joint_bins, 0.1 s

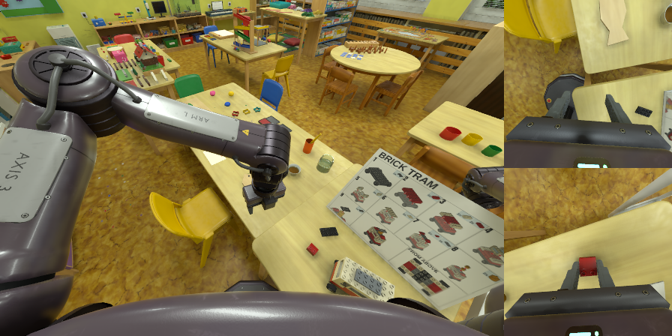R joints 78 68 -122 40 -53 25 -39, 391 -711 20, 3 -6 -100, -93 -38 0, 31. L joints 109 4 -110 105 -69 10 30, 386 -38 169, 6 2 -100, 33 -94 0, 67. Torso joints 702. Base. Head -1 50. Camera 132 -5 668, 64 -1 -77, -1 -100 0

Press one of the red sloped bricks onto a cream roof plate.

127 125 127 124 127 131 128 0 128 128 128 128 128 128 128 154 128 128 128 128 128 128
